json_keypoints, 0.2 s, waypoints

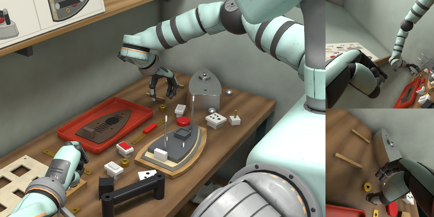R 612 -352 48, 0 0 -100, -35 -94 0, 40, tips 13 13 105, 21 66 105, 6 66 105. L 451 131 166, 33 -78 -53, -21 49 -85, 0, tips 18 -37 67, 15 -39 104, 5 -37 62. Base. Camera -43 596 650, 49 -72 -49, -82 -58 3
{"right": {"points": [612.1, -352.6, 168.1, 623.0, -324.0, 48.2, 601.8, -380.2, 47.9], "thumb": [12.5, 13.0, 104.8], "index": [20.5, 65.6, 104.8], "middle": [5.5, 65.5, 105.4]}, "left": {"points": [411.4, 224.8, 228.8, 449.4, 135.9, 157.0, 453.5, 126.2, 174.0], "thumb": [17.9, -36.8, 67.5], "index": [14.9, -38.5, 104.1], "middle": [5.2, -36.7, 62.5]}, "base": [0.0, 0.0, 0.000]}

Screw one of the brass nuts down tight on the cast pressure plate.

{"right": {"points": [612.1, -356.4, 160.1, 624.4, -328.7, 40.1, 600.3, -384.2, 40.1], "thumb": [13.3, 12.5, 104.5], "index": [21.1, 66.6, 105.7]}, "left": {"points": [410.8, 224.4, 230.1, 448.7, 135.9, 157.6, 452.8, 126.1, 174.6], "thumb": [17.8, -37.0, 67.4], "index": [14.9, -39.3, 104.6], "middle": [5.4, -36.2, 62.3]}}
